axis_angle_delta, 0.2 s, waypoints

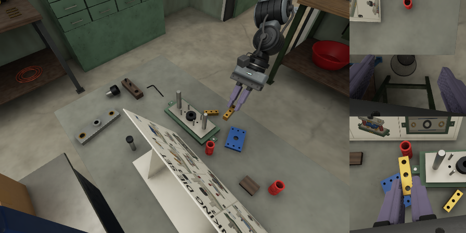R 406 -388 147, 61 10 -78, 16 -99 0, 15. L 452 -9 308, 9 -13 -99, -97 20 -11, 94. Base. Camera 799 -187 627, -36 -49 -79, -76 65 -5

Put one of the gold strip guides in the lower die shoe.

right position: 2.4 -4.5 0.7; rotation: -0.06 -0.09 -0.99 4.5; gripper: 0.0
left position: 0.0 0.0 0.0
